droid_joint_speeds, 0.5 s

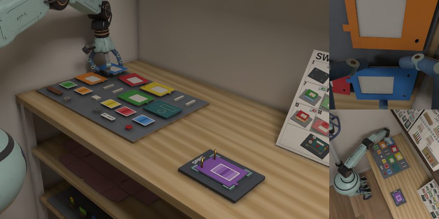R joints -27 64 45 -7 61 -34, 608 314 33, 7 -2 -100, 43 90 1, 85, tips 0 -36 137, 32 17 137, -70 38 147. Torso joints 272. Base. Camera -264 -878 580, 64 62 -44, 70 -71 2

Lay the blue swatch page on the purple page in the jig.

[0.00, -0.01, 0.00, 0.00, 0.01, 0.00, 0.51, 0.000, 0.000, 0.000, 0.000, 0.000, 0.000, 0.007, 0.001, -0.001, 0.000, 0.000, 0.000, 0.000]
